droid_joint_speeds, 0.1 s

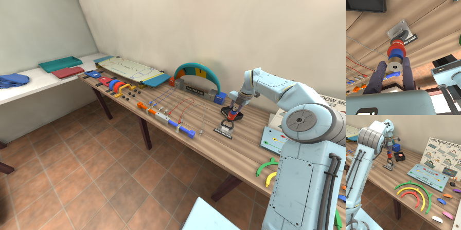R joints -9 45 29 62 -49 94 -154, 638 238 1016, -1 -1 -100, -34 -94 1, 38. Torso joints 468. Base. Camera 6 234 1460, 58 44 -69, 60 -80 0

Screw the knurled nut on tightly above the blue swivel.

[0.00, 0.00, 0.01, 0.04, 0.01, -0.05, 0.04, 1.00, 0.000, 0.000, 0.000, 0.00]
